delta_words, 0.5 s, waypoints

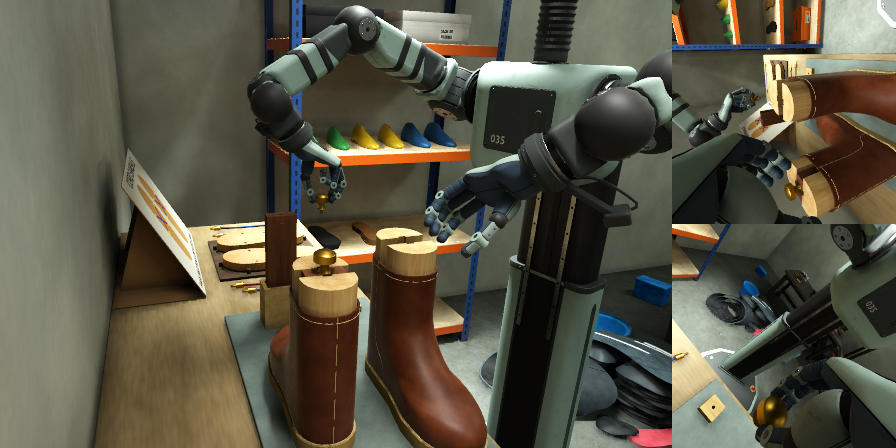R -20 260 933, 1 100 -2, 93 -1 36, 23, tips 12 22 104, 20 58 105, 5 57 105, -9 36 47. L 146 203 558, -63 74 -23, 28 -6 -96, 51, tips 13 -8 104, 18 -71 105, 3 -71 106, -10 -72 102. Base. Camera 1325, 1 32 95, 100 -3 0

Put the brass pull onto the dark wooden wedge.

R left 38 up 34 near 16 ccw 23 close 15t501511497i499495499m500495498r500499500 L right 0 open 1t500500500i500500500m500500500r500500500 B500500500
